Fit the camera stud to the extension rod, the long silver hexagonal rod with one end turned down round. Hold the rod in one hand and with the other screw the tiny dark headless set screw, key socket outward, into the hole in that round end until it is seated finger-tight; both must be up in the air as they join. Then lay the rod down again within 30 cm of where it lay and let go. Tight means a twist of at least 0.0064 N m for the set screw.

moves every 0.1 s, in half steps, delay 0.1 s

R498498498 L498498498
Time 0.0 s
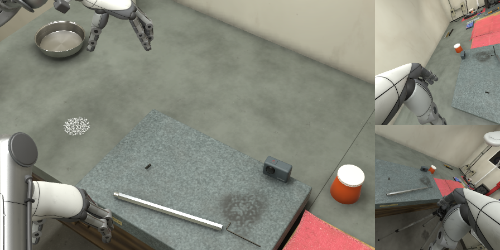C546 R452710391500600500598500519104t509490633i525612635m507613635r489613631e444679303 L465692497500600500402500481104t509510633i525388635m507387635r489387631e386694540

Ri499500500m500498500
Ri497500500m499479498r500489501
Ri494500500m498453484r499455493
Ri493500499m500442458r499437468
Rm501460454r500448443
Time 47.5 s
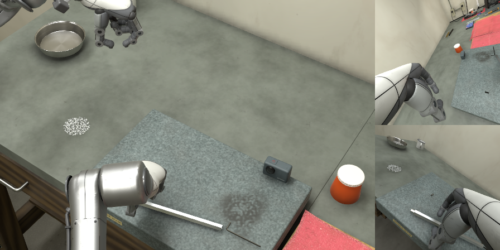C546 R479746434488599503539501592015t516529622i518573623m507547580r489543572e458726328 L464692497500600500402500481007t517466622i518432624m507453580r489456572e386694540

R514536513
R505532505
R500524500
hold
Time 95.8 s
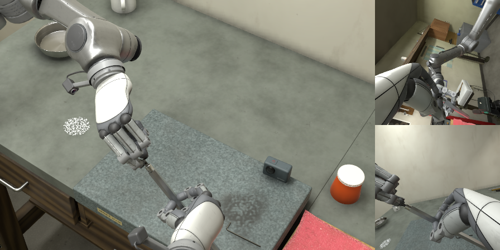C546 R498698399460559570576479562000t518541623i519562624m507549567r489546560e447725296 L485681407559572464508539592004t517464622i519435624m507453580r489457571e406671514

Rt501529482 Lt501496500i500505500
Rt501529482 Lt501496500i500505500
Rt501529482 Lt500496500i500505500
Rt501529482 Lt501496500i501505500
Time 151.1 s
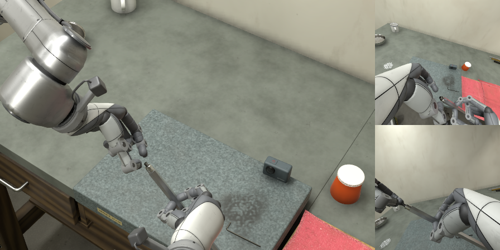C546 R498698398460559570576479562000t518541623i519562624m507549567r489546560e448725296 L483681407559572464504453412013t516471622i518428624m507453580r489457571e408645472

Rt497530482 L502498500436420539500
Rt497530482 L502498502434420539500
Rt497530482 L503498505434420539500
Rt497530482 L501498504434420539500
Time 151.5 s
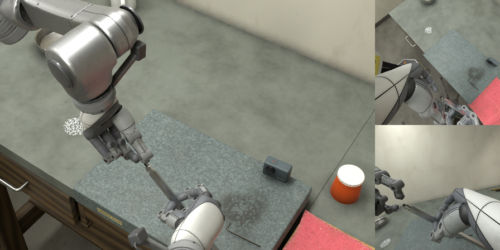C546 R498698398460559570576479562000t518541623i519562624m507549567r489546560e447725296 L484681407559572464560431460013t516471622i518428624m507453580r489457571e415653471

Rt497530482 L502498502434420541500
Rt497530482 L502498502434420541500
Rt497530482 L502498502434418539500
Rt497530482 L501500504434418539500e501550586
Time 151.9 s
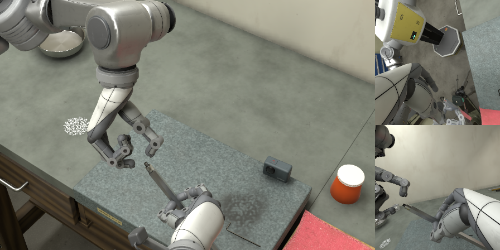C546 R498698398460559570576479562000t518541623i519562624m507549567r489546560e447725296 L484681407559573464581451532013t516471622i518428624m507453580r489457571e419663482

Rt497530482 L501498504434418539500
Rt497530482 L501498504432420540500
Rt497530482 L502500502434422537500
Rt497530482 L504504501439426536500
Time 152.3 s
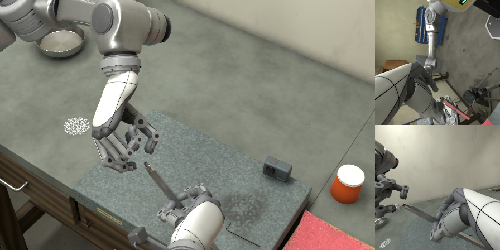C546 R498698399460559570576479562000t518541623i519562624m507549567r489546560e447725296 L484681407558573465553499585013t516471622i518428624m507453580r489457571e415672502

Rt497530482 L502504498446436531500
Rt497530482 L504504499455448524500
Rt497530482 L504504499467462516500
Rt497530482 L504506499478476510500
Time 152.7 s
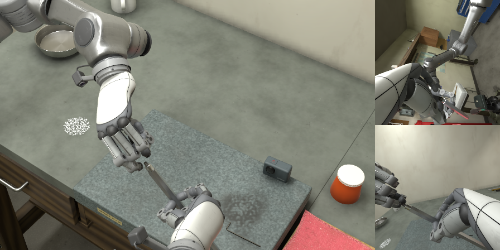C546 R498698399460559570576479562000t518541623i519562624m507549567r489546560e447725296 L485682407558573464515535593013t516471622i518428624m507453580r489457571e409674512

Rt497530482 L502504500489486504500
Rt497530482 L500500500
Rt497530482
Rt497530482
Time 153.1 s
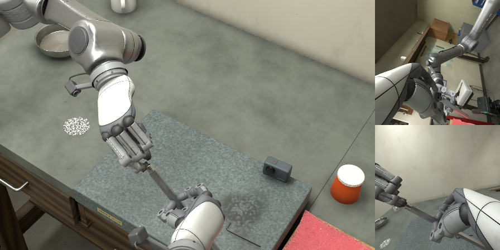C546 R498698399460559570576479562000t518541623i519562624m507549567r489546560e447725296 L486682407559572464508539592013t516471622i518428624m507453580r489457571e408674513

Rt497530482 Lt500499500i500501500
Rt497530482 Lt501496500i501504500
Rt497530482 L498500502t501495500i501506500
Rt497530482 Lt501495500i500506500
Rt497530482 Lt501495500i500506500
Rt497530482 Lt501495500i500506500
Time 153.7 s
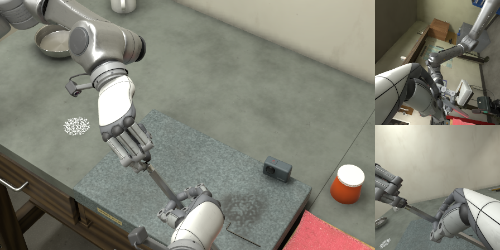C546 R498698399460559570576479562000t518541623i519562624m507549567r489546560e447725296 L486683407559572464508539592005t517465622i518434624m507453580r489457571e408674513

Rt497530482 Lt501495500i501506500
Rt497530482 L496498499500498500500t501495500i501506500
Rt497530482 Lt501495500i501506499
Rt497530482 L496498501t500499500i500501499
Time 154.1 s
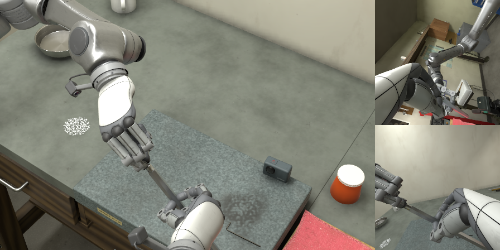C546 R498698399460559570576479562000t518541623i519562624m507549567r489546560e447725296 L486682407559572464507539592000t518460623i519441625m507453580r489457571e408674513

Rt497530482 Lt500497498i500504497m500500499r500500499
Rt497530482 Lt501494497i501506496m500500497r500500497
Rt497530482 Lt501492497i502507496m500500496
Rt497530482 L498498502502504498500t500496499i500503499r500500497
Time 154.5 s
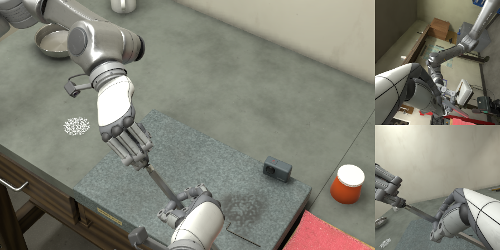C546 R498698398460559570576479562000t518541623i519562624m507549567r489546560e447725296 L486682407559572464507539592000t518458622i520443623m507453577r489456569e408674513

Rt497530482 L498498500505508497500t500496499i500503499m500500497r500500497
Rt497530482 L498500500512514492500m500500497r500500497
Rt497530482 L498500500518522489500m500500497r500499497
Rt497530482 L498500500528532483500
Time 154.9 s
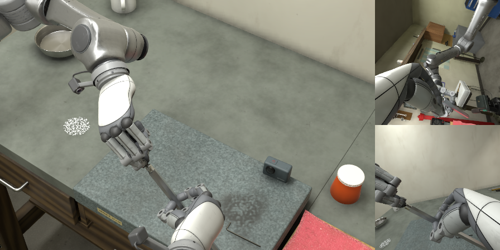C546 R498698399460559570576479562000t518541623i519562624m507549567r489546560e447725296 L486682407559572464518531593000t518458622i520443623m507453573r489456565e410675511

Rt497530482 L498500500536542478500
Rt497530482 L498498498543552473500
Rt497530482 L498498498548560472500
Rt497530482 L498498498552564469500
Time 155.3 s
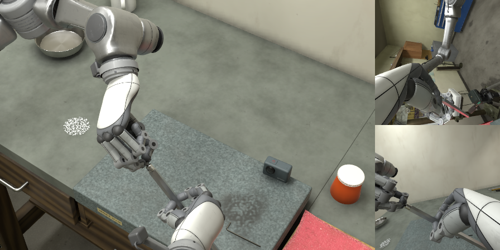C546 R498698398460559570576479562000t518541623i519562624m507549567r489546560e447725296 L486682407559572464553499585000t518458622i520443623m507453573r489455564e416673501

Rt497530482 L496498497555566467500
Rt497530482 L496500497555564467500
Rt497530482 L496500499555564467500
Rt497530482 L496500499555564467500
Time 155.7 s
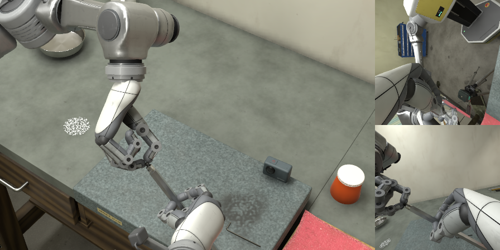C546 R498698398460559570576479562000t518541623i519562624m507549567r489546560e447725296 L486682406559572463579457544000t518458622i520443623m507453573r489455564e420666485

Rt497530482 L496500499557564468500
Rt497530482 L498500500557564468500
Rt497530482 L498498500555564467500
Rt497530482 L496498501555564467500
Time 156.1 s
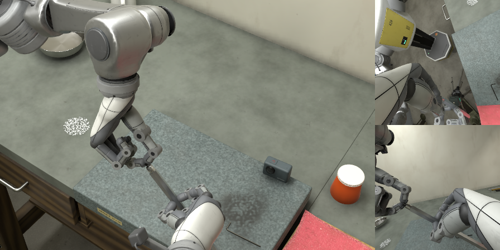C546 R498698398460559570576479562000t518541623i519562624m507549567r489546560e447725296 L486682406559572463573433485000t518458622i520443623m507453573r489455564e418658473

Rt497530482 L496500501555564467500e478460465
Rt497530482 L496500501555564467500
Rt497530482 L496500501555564467500
Rt497530482 L498500502555566465500
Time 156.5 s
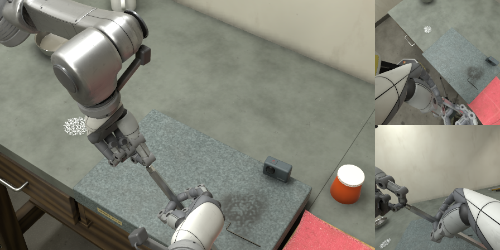C546 R498698398460559570576479562000t518541623i519562624m507549567r489546560e447725296 L485683406559572464537436433000t518458622i520443623m507453573r489455564e413649469

Rt497530482 L498500502555566467500
Rt497530482 L498500502555564467500
Rt497530482 L498500502553564467500t500495498i500502500m500499500
Rt497530482 L496500501553566467500
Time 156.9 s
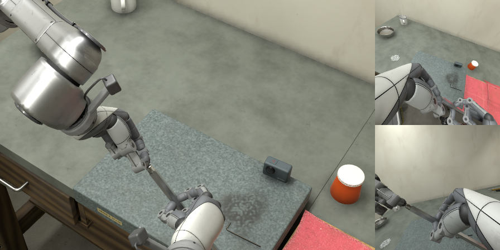C546 R498698398460559570576479562000t518541623i519562624m507549567r489546560e447725296 L485683406559572464486465407000t518458622i519443623m507453573r489455564e407644472

Rt497530482 L498500502553566467500
Rt497530482 L498500502553564467500
Rt497530482 L498500502553564467500e475490538
Rt497530482 L498500502553564467500
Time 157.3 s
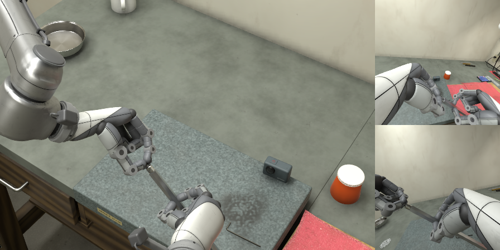C546 R498698398460559570576479562000t518541623i519562624m507549567r489546560e447725296 L485683406559572464441508420000t518458622i519442623m507452573r489455564e401640480

Rt497530482 L498500502553566467500
Rt497530482 L498500502553566467500
Rt497530482 L498500502552566469500
Rt497530482 L498500502552566469500e483516558
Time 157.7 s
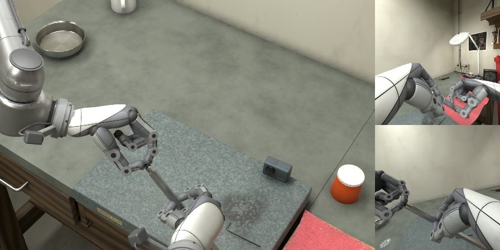C546 R498698398460559570576479562000t518541623i519562624m507549567r489546560e447725296 L485682406559573465420548465000t518458622i519442623m507452573r489455564e396641491

Rt497530482 L498502502553566467500
Rt497530482 L498500502551566467500
Rt497530482 L500500502550566469500e481510537
Rt497530482 L500500502550566469500
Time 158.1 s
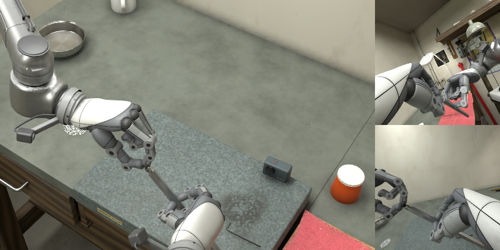C546 R498698398460559570576479562000t518541623i519562624m507549567r489546560e447725296 L486683406559573465431568524000t518458622i519442623m507452573r489455564e391643501

Rt497530482 L498500502551566467500
Rt497530482 L498498500548562468500
Rt497530482 L500498500543556473500
Rt497530482 L500498500538546479500
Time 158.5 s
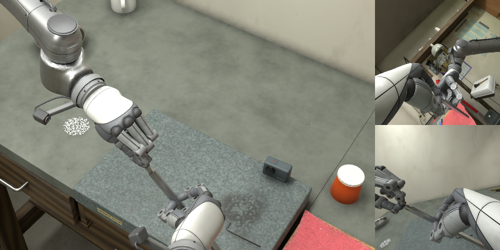C546 R498698398460559570576479562000t518541623i519562624m507549567r489546560e447725296 L486682406559572464467562571000t518458622i519442623m507452573r489455564e385635494

Rt497530482 L500500502531538483500
Rt497530482 L499500504523528488500
Rt497530482 L499500504514516492500
Rt497530482 L498500502507508495500
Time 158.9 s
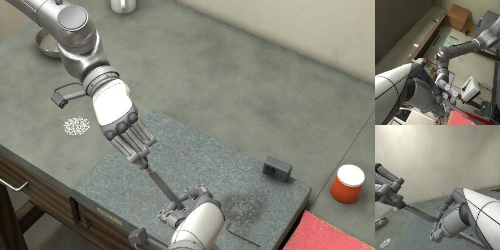C546 R498698398460559570576479562000t518541623i519562624m507549567r489546560e447725296 L486683407559573465489550586000t518458622i519442623m507452573r489455564e385632488

Rt497530482 L498498500t500496498
Rt497530482
Rt497530482
Rt497530482 Lt500496498
Rt497530482 Lt500498499i500501499
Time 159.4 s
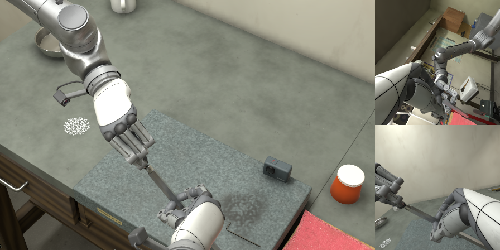C546 R498698398460559570576479562000t518541623i519562624m507549567r489546560e447725296 L486683407559572465491549587000t518458621i519442623m507452573r489455564e385632488

Rt497530482 Lt500500501i500499500
Rt497530482 Lt500501500
Rt497530482
Rt497530482 Lt500502500i500499500
Rt497530482 Lt500502500i500498500
Rt497530482 Lt499506500i499493500m500500501r500500501
Rt497530482 Lt498510500i498488500m500500502r500501504
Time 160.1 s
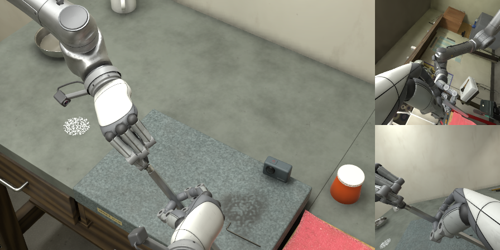C546 R498698398460559570576479562000t518541623i519562624m507549567r489546560e447725296 L486683406559573465491550586000t518461622i519440623m507452573r489455564e385632488

Rt497530482 Lt498510500i498489500r500501505
Rt497530482 Lt499505500i499494500m500500502r500501505
Rt497530482 Lm499501505
Rt497530482
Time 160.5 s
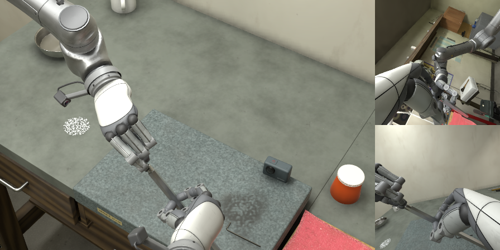C546 R498698398460559570576479562000t518541623i519562624m507549567r489546560e447725296 L486683406559572465491550586014t516470622i518428623m507452575r489457570e385632488

Rt497530482 Lm500500504r500500501
Rt497530482
Rt497530482 L495496503498498502500
Rt497530482 L493494505493492505500
